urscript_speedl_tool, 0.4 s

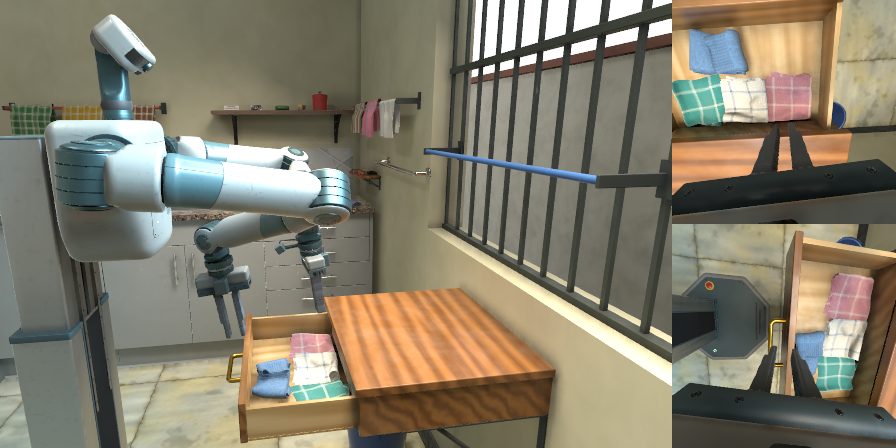R -265 526 1028, 15 99 2, 99 -15 7, 26. L -51 522 1168, 13 99 2, -24 1 97, 17. Base. Camera 1372, 0 23 97, 100 1 0

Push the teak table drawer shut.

speedl(in_tool([-0.012, -0.036, 0.032, 0.03, -0.01, -0.13]), a=5) # right
rq_move(203) # right
speedl(in_tool([-0.006, 0.072, -0.085, 0.02, -0.07, -0.19]), a=5) # left
rq_move(216) # left
set_base([0.000, 0.000, 0.000])
